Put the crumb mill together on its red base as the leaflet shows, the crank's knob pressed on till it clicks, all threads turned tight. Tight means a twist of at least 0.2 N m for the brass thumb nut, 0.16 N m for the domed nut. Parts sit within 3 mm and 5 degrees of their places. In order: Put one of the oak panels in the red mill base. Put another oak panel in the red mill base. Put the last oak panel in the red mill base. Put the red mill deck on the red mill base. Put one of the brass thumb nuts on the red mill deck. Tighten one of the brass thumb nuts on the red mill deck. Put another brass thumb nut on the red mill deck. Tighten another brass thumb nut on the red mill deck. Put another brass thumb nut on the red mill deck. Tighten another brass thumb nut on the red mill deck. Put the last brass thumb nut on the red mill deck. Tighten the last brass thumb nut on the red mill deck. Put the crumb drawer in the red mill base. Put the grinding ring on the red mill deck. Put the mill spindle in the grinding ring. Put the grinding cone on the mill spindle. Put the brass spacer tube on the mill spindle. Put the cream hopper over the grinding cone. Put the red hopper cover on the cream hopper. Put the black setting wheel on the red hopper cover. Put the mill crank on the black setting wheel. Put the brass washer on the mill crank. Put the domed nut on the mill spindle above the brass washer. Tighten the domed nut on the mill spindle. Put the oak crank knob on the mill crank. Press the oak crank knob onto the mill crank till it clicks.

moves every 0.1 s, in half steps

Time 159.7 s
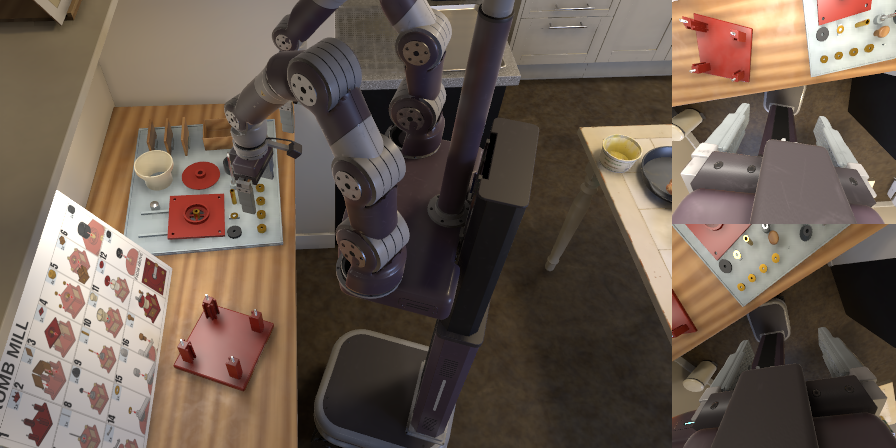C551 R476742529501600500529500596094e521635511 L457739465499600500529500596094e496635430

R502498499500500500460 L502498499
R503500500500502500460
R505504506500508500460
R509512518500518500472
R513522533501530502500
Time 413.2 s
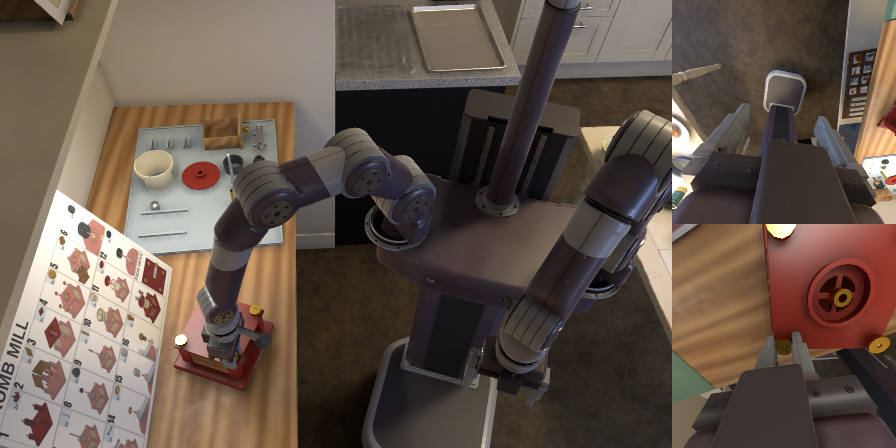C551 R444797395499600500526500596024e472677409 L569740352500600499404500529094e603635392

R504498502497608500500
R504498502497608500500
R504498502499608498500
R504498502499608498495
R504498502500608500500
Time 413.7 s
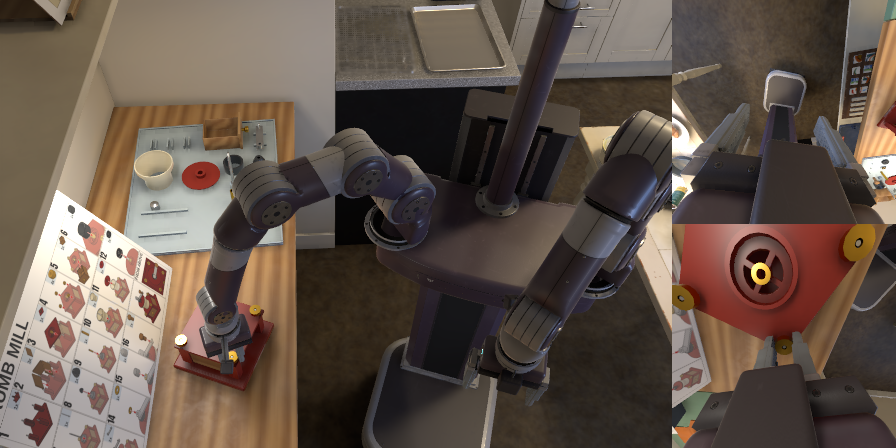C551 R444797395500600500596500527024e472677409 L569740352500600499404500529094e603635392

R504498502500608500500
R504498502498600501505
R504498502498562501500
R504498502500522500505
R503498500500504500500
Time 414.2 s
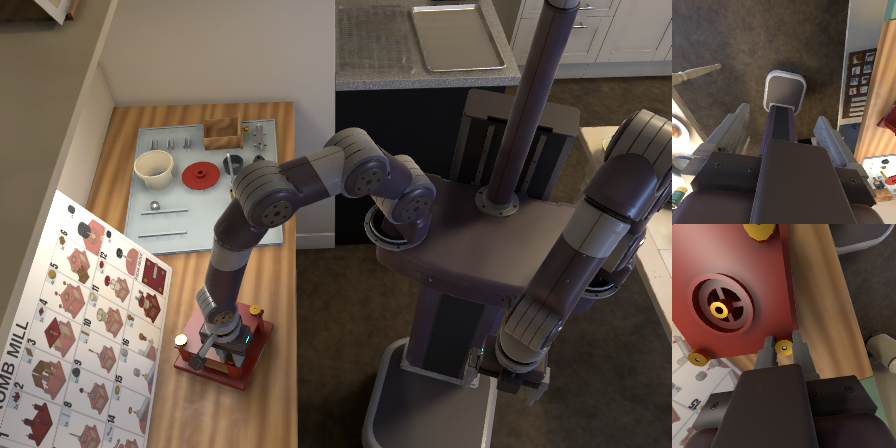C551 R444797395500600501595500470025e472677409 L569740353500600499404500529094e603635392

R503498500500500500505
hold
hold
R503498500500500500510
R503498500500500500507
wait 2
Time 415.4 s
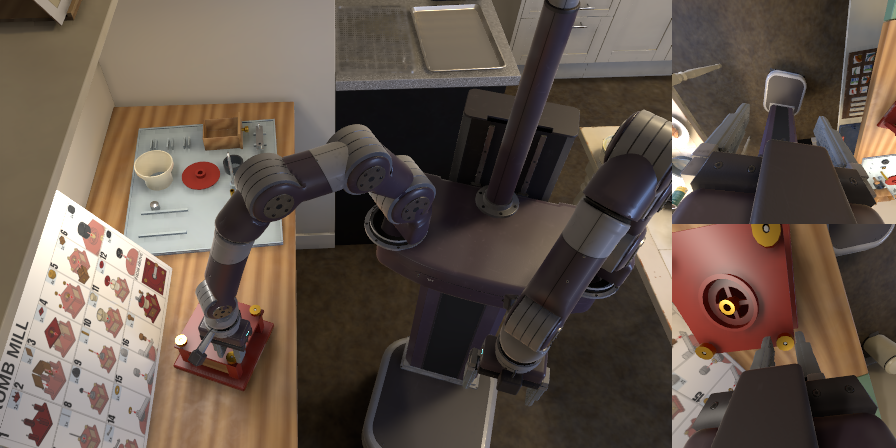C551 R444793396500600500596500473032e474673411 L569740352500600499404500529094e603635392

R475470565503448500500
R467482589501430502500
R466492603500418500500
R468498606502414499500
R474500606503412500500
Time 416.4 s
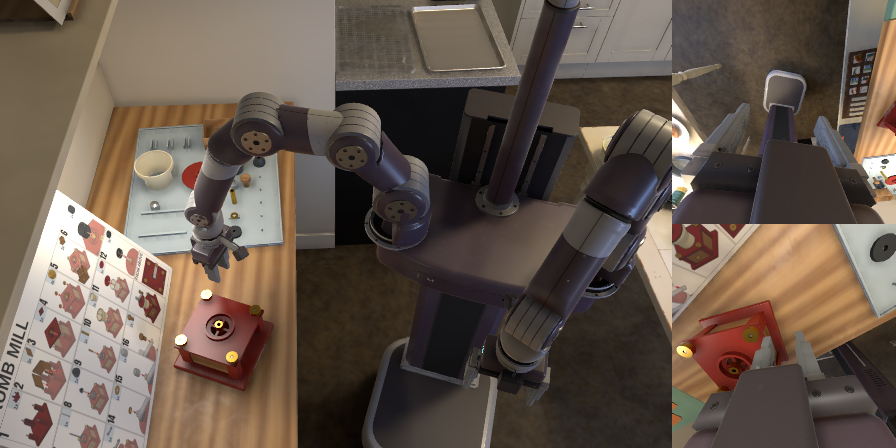C551 R432789448500600499532501595032e468671445 L569740353500600499404500528094e603635391

R504506603504412502500
R510508601503412500500
R516508602503412500500
R520508601503412500500
R523508601503412500500
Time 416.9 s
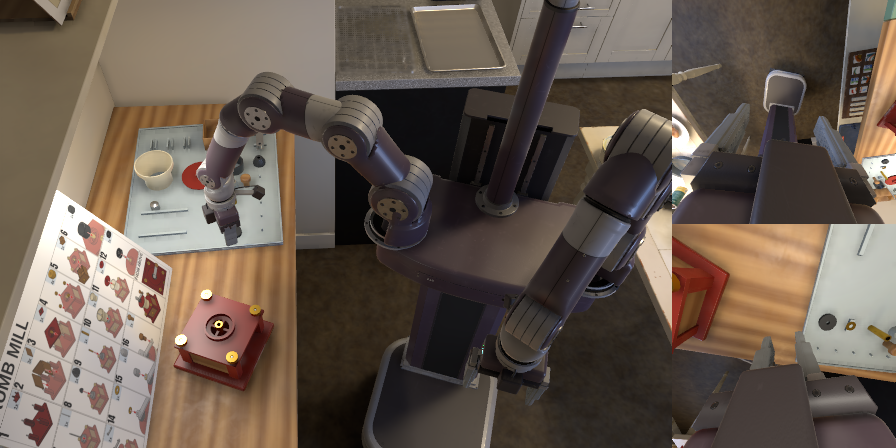C551 R435791476500600499450501586032e470674463 L569740353500600499404500528094e603635391

R528508602503412500500
R534508603504412502500
R540508598504414502500
R541508592503420500500
R538506579503430500500
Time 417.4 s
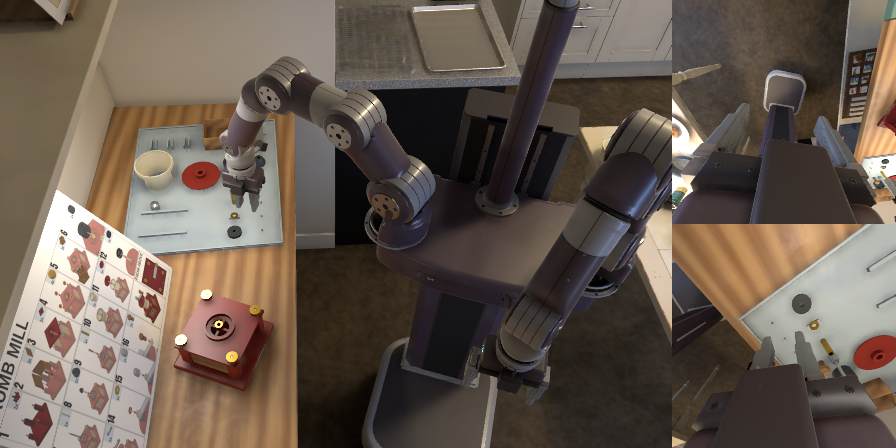C551 R444794503500600499402500522032e476679480 L569739353500600499404500529094e603635391

R531506562503444500500
R520504542503462500500
R514502525503478500500
R507498512503488500500
hold
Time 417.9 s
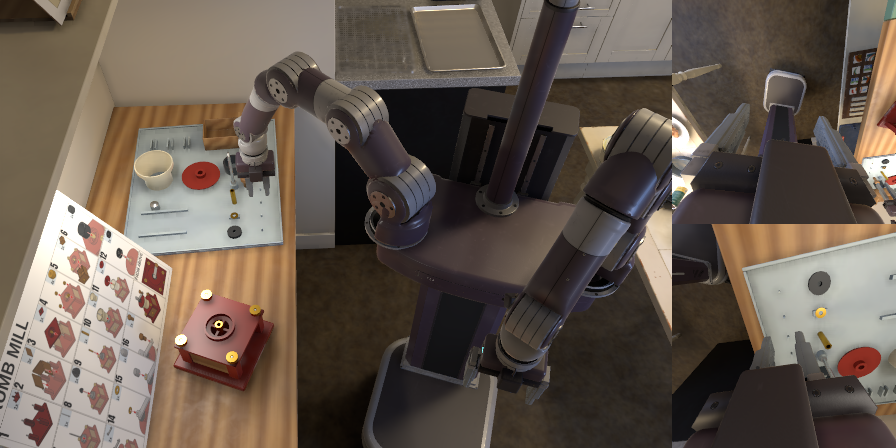C551 R449795514499600499401499488032e480681487 L569739353500600499404500529094e603635391

R502498499
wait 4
R500498497
hold
hold
hold
B497499500
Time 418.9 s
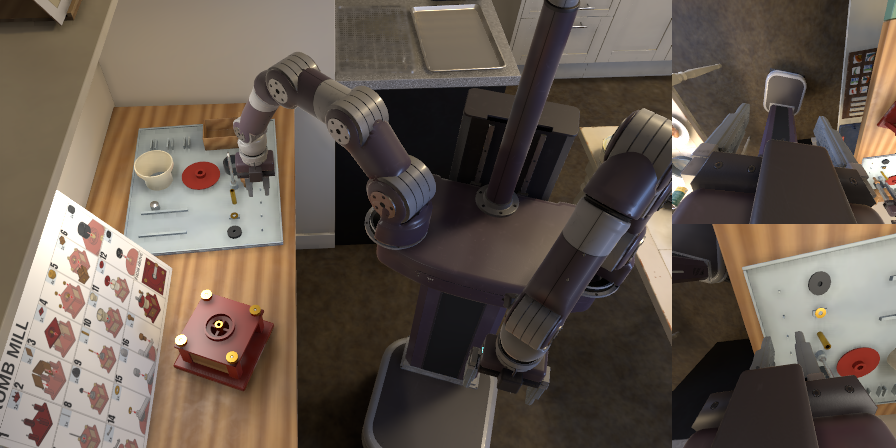C551 R449795514500600500401500488032e480681486 L569739353500600499404500529094e603635391

B489496500
B477491500
B465487499
B456484499
B449482499
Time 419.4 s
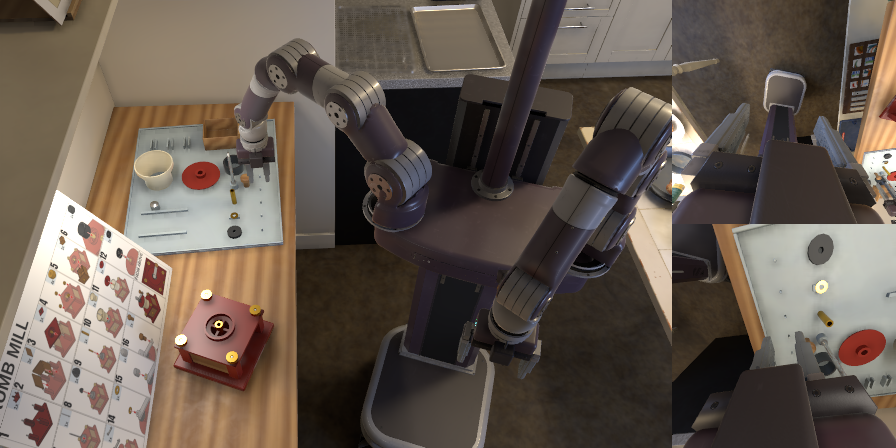C551 R448795529500600500401500488032e479681503 L568740368500600499404500529094e602635408

B444480499
B442479499
B444479499
B448481499
R502498496 B455484499
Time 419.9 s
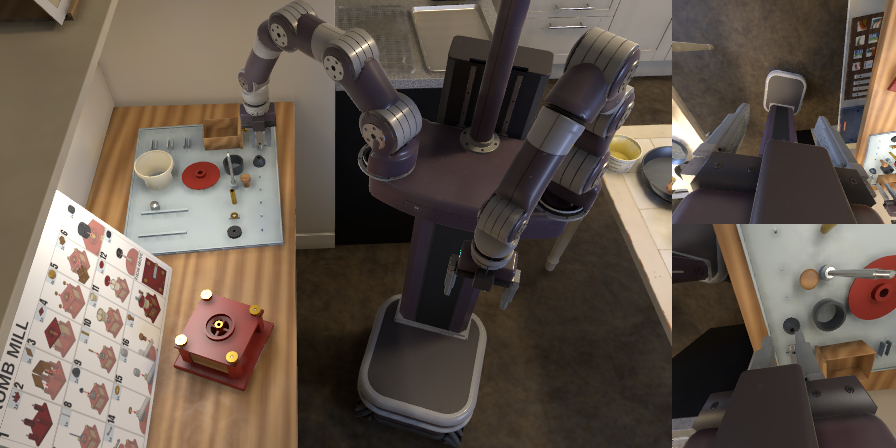C551 R447795563500600500401500489032e477681535 L566739402500600499404500529094e600635440

B463487499
B474491499
B486495500
hold
hold
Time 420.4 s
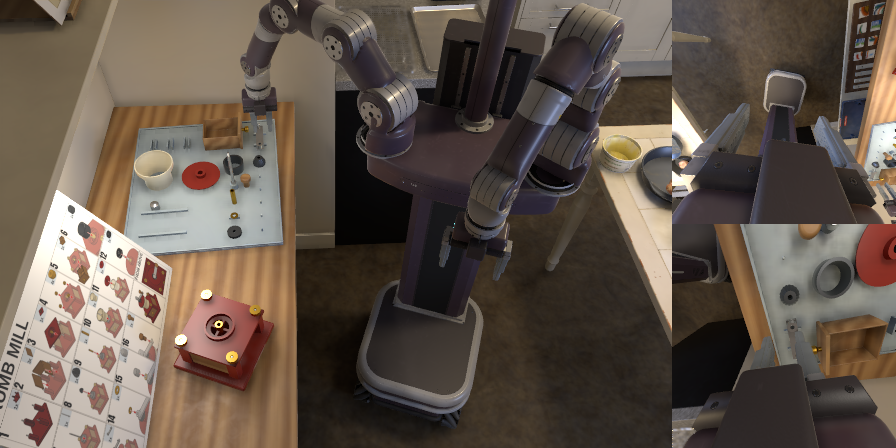C551 R446795576499600500401499489032e477680548 L565739415500600499404500529094e599635452

hold
hold
hold
hold
hold
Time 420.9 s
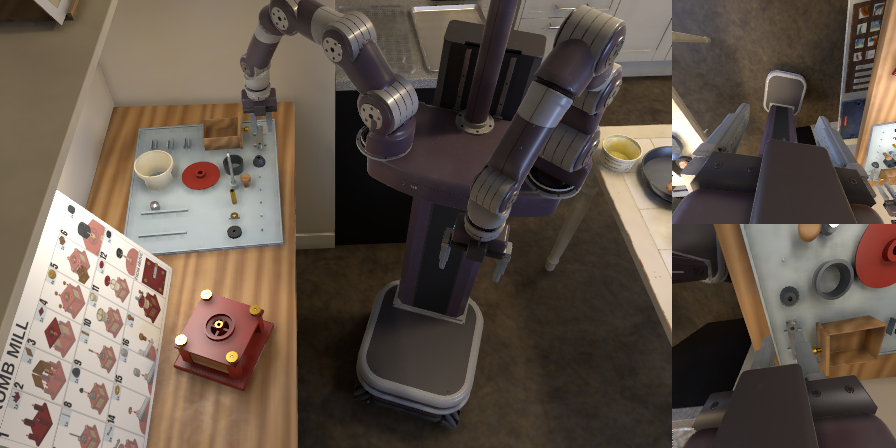C551 R446795576500600500401500489032e477681548 L565739414500600499404500529094e600635452

hold
hold
hold
R497498502
R489498509
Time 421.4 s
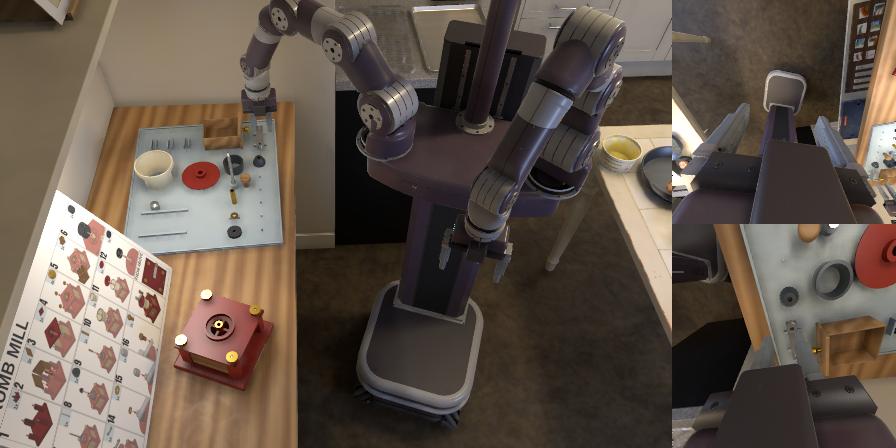C551 R446795576500600500401499489032e476681548 L565739414500600499404500529094e600635452

R475498520
R463498531
R449496542
R440496547
R445498543
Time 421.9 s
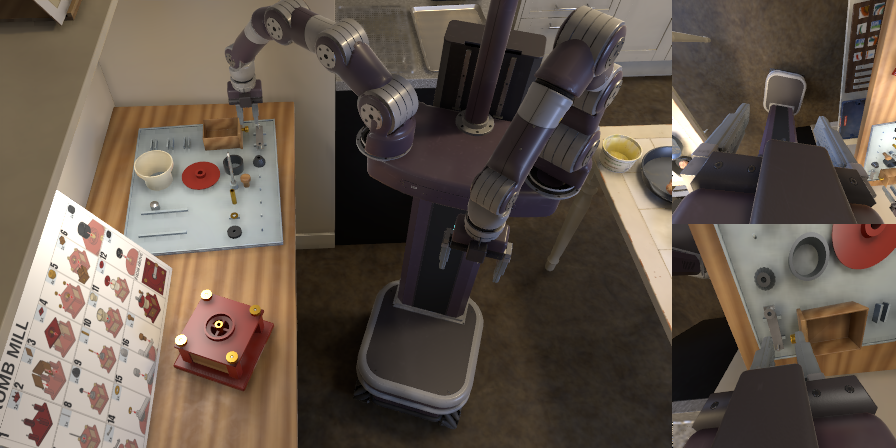C551 R434795585500600499401500489032e472690551 L565739414500600499404500529094e600635452

R457498536
R473496524
R486496511
R495498504
hold
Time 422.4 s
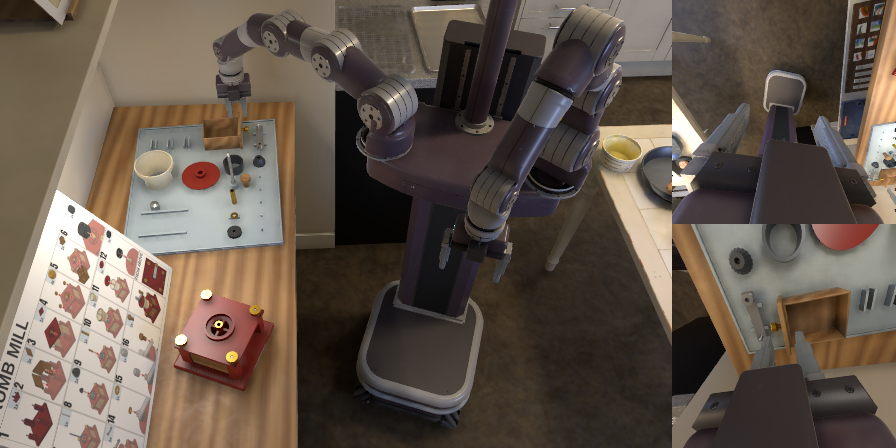C551 R427795591500600500401500489032e470699553 L565739414500600499404500529094e600635452

hold
hold
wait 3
R502502499
R500512500
R500528500
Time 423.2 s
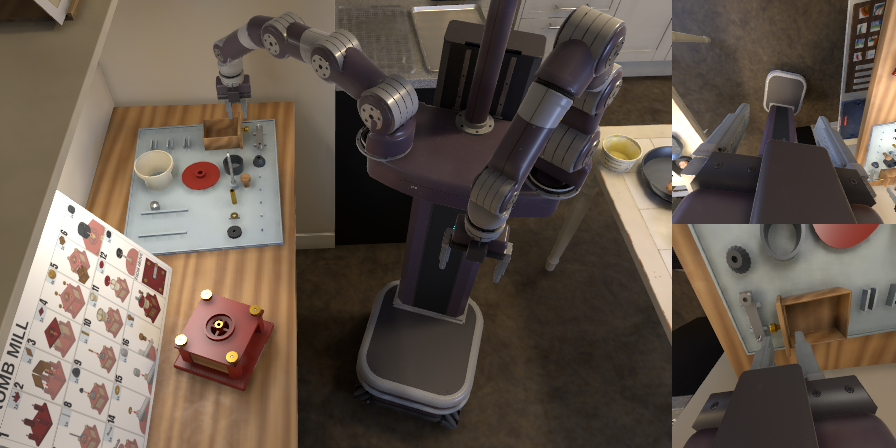C551 R427796592500600500401500489032e470700553 L565739414500600499404500529094e600635452

R502540499
R503540500
R503532500
R502520499
R502510499
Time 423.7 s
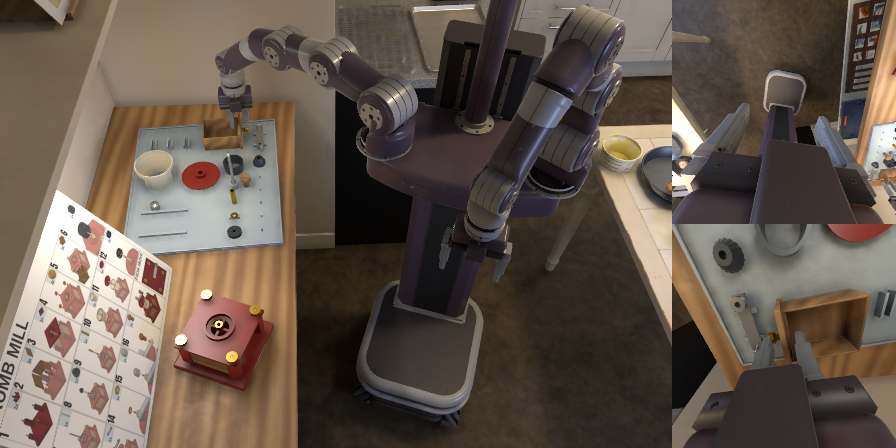C551 R427806592500600500401500489032e470709553 L565739414500600499404500529094e600635452

hold
hold
hold
R500498497500500500468
hold
hold
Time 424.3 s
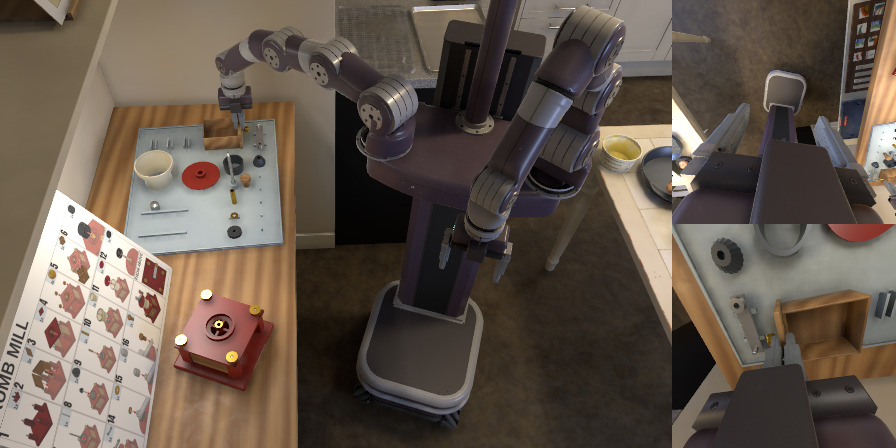C551 R427807592500600500401500489008e470710553 L565739414500600499404500529094e600635452

hold
R502494499
R502490499
R503480498
R505464494
R507448477500504500500
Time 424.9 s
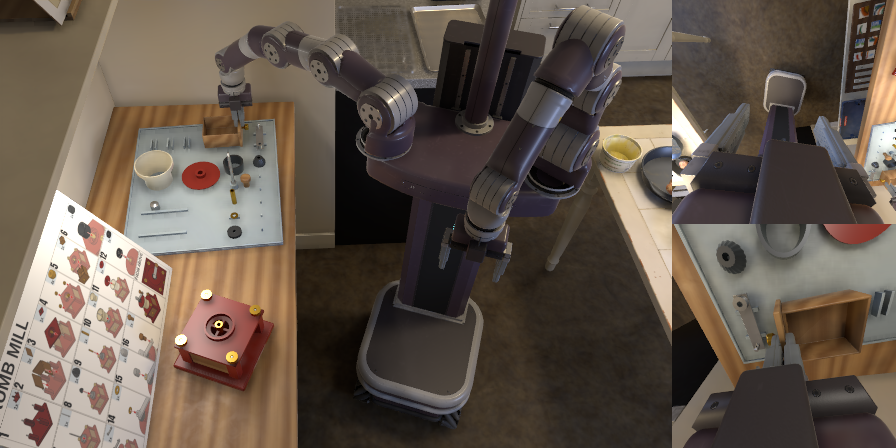C551 R427803591500600500401500489007e470705553 L565739414500600499404500529094e600635452

R512436453500510500500
R515428435499512498500
R516420419499514498500
R514416413499514498500
R511412410497512500500
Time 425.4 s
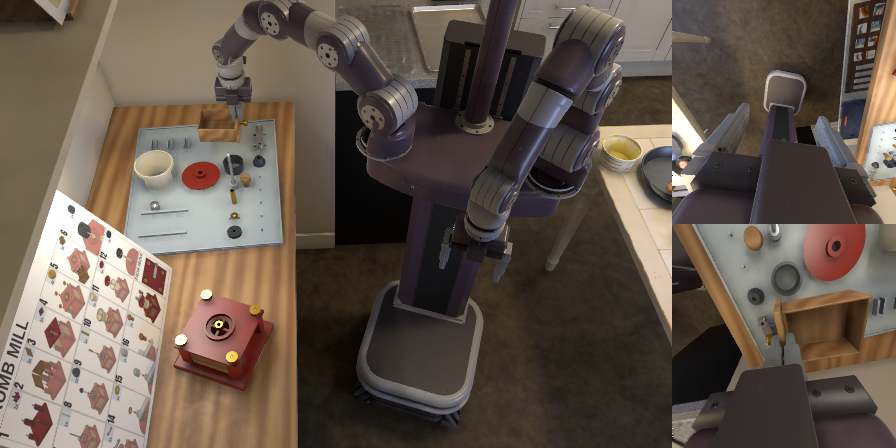C551 R430783574499600501400499500007e471678543 L565739414500600499404500529094e600635452

R510414409497512500500
R509418407498512497500
R509436397498510497500
R509468387497510500500
R507490378497510500500
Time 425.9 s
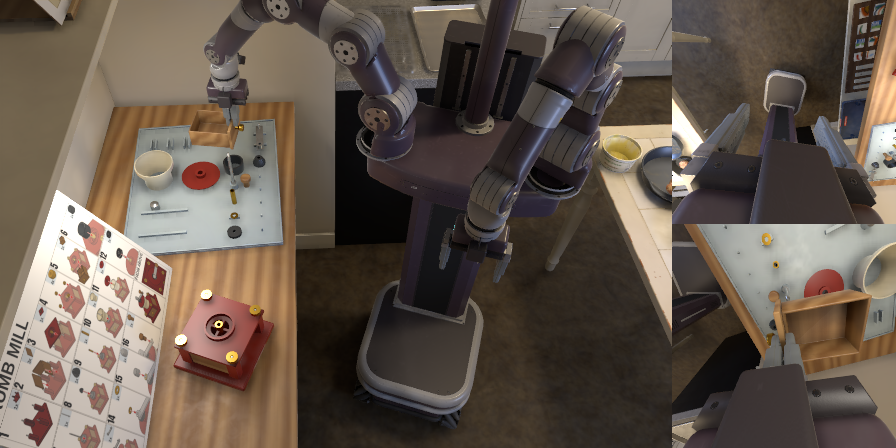C551 R432766547500600501401499511007e476659525 L565739414500600499404500529094e600635452

R506498377497508500500
R506500377497506500500
R506500377497504500500
R508502377497504500500
R508506377497504500500
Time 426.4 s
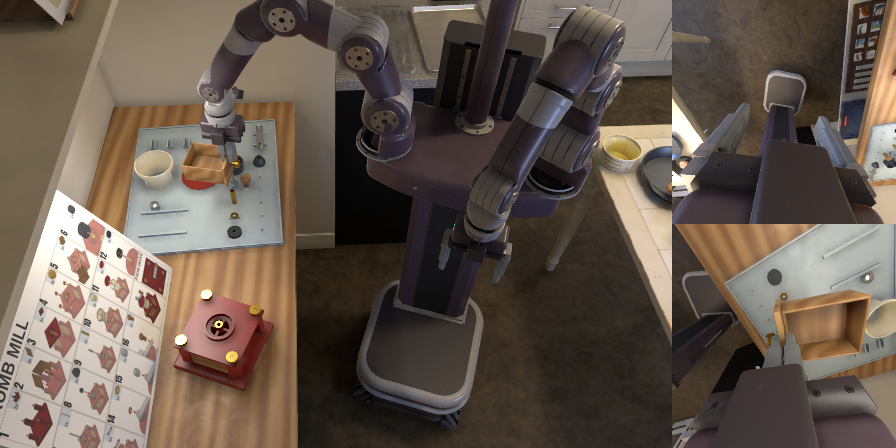C551 R433767514500600501401500517007e477655508 L565740414500600499404500529094e600635452

R510508376
R513506376498502501500
R516506377498504501500
R520506378497504500500
R524506380
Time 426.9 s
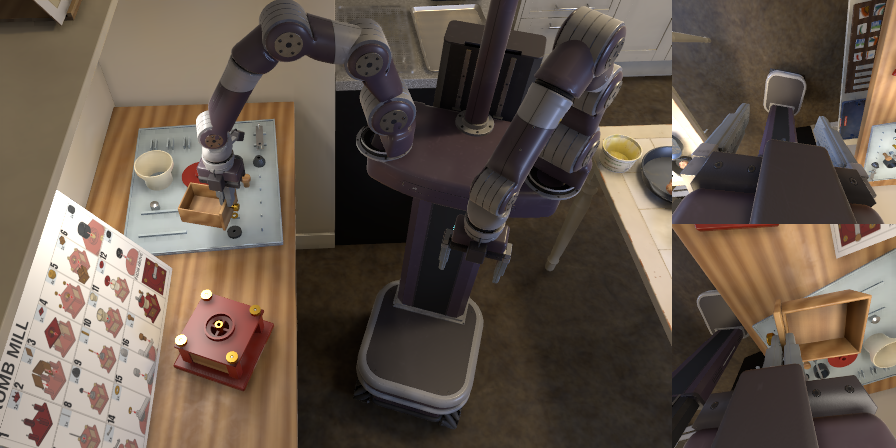C551 R436769480500600501402500520007e477656489 L565740414500600499404500529094e600635452

R528506382497504500500
R532506381
R538506382497504500500
R543506386496506501500
R551506387497506500500
